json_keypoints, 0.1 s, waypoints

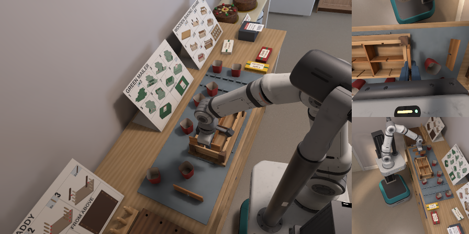R 151 405 161, -1 0 -100, -98 19 1, 5. Base. Camera -346 291 1033, 56 26 -79, 23 -96 -15
{"arm": {"points": [151.6, 404.4, 281.1, 163.1, 402.4, 161.0, 138.3, 407.2, 161.2]}, "base": [0.0, 0.0, 0.000]}

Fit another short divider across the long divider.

{"arm": {"points": [224.3, 386.5, 283.7, 234.0, 384.1, 163.7, 214.2, 388.6, 163.7]}, "base": [0.3, 0.0, 0.000]}
